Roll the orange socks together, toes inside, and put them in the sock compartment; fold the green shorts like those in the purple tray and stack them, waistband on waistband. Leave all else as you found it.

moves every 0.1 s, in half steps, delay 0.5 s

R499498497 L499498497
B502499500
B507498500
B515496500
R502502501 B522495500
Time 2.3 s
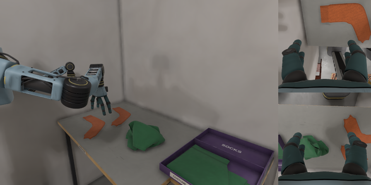C516 R444583461500600500431500573112t519434631i519566631m481566631r481434631e443536384 L370586551500600500569500427111t519566631i519434631m481434631r481566631e306558517

L504502501 B529493500
B536491500
B542489501
B546488501
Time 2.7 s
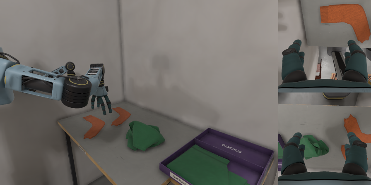C516 R445582461500600500431500573112t519434631i519566631m481566631r481434631e444536385 L371586551500600500569500427111t519566631i519434631m481434631r481566631e307558518

B549487501
B553486500
B555486500
B556486500
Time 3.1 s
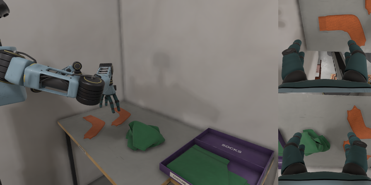C516 R457582468500600500431500573112t519434631i519566631m481566631r481434631e454536391 L383586558500600500569500427111t519566631i519434631m481434631r481566631e318558524

B556485501
B555485501
B553486500
B550488500
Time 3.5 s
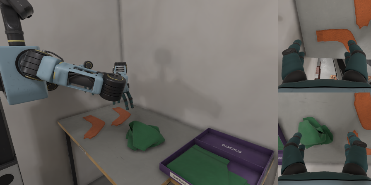C516 R476582479500600500431500572112t519434631i519566631m481566631r481434631e473536401 L402586569500600500569500428111t519566631i519434631m481434631r481566631e336558534

B546488500
B541489501
B535491500
B529493500
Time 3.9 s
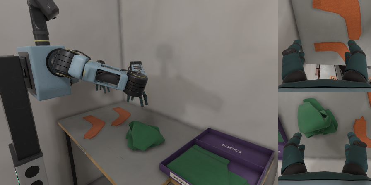C516 R497583491500600500431500572112t519434631i519566631m481566631r481434631e494536413 L423586581500600500569500428111t519566631i519434631m481434631r481566631e357558545

B522494500
B515496501
B507498500
hold
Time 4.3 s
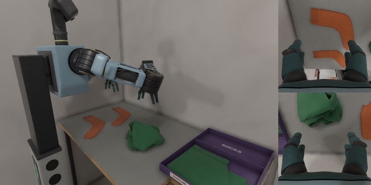C516 R514583500500600500431500572112t519434631i519566631m481566631r481434631e512536423 L440586590500600500569500428111t519566631i519434631m481434631r481566631e374558555

hold
hold
hold
hold
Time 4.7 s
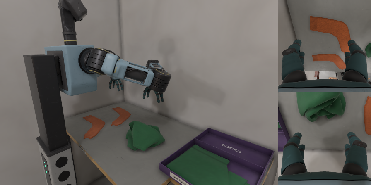C516 R522583505500600500431500572112t519434631i519566631m481566631r481434631e521536428 L447586594500600500569500428111t519566631i519434631m481434631r481566631e383558560

R500502500 L500502500
R499510497e499512502 L499510497e502510501
R497526497e499528502 L497526497e502528501
R497546497e499546502 L497544497e503544499
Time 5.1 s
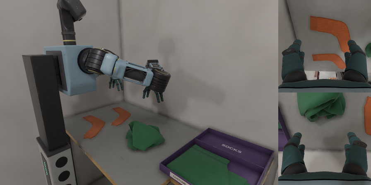C516 R521582504500600500431500572112t519434631i519566631m481566631r481434631e521536428 L446586594500600500569500428111t519566631i519434631m481434631r481566631e383558560

R498560499e499556502 L498560499e501554498
R498564499e499558502 L498564499e501556498
R498560499e499556502 L498560499e503556499
R499556497e499556502 L499556497e503554499
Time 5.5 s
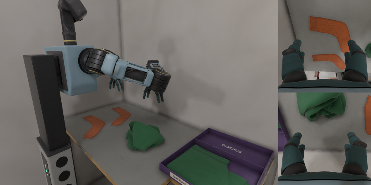C516 R521584504500600500431500572112t519434631i519566631m481566631r481434631e521537428 L447587594500600500569500428111t519566631i519434631m481434631r481566631e383558560

R499550497e499554502 L499550497e504552501
R499548497e501554503 L499548497e504552501
R498538499e500548504 L498536499e505548504
R498522499 L498522499
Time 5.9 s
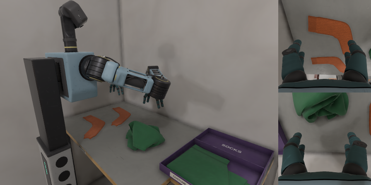C516 R521593505500600500431500572112t519434631i519566631m481566631r481434631e521545428 L447597594500600500569500428111t519566631i519434631m481434631r481566631e383566560

hold
hold
hold
R487500501500492500500t500501500i500499500m500499500r500501500 Lt500499501i500502501m500502501r500498501
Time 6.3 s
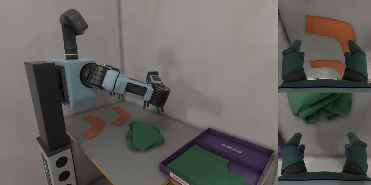C516 R521602504500600500431500572112t519434631i519566631m481566631r481434631e521554428 L447605594500600500569500428111t519566631i519434631m481434631r481566631e383575560

R476500506500482500500t500505502i500492503m500492503r500508503 L500500500500502500500t500494502i500509503m500509503r500491503e497492507
R466500510500474500500t500503500i500498500m500498500r500502500 Lt500497500i500503500m500503500r500497500e496488511
R462500513500472500500t500507502i500489503m500489503r500511503 L499500502t500493502i500511503m500511503r500489503
R462502515500470500500t500501499i500500499m500500499r500500499 L497502501500502500500t500499498i500500498m500500498r500500498e494488510
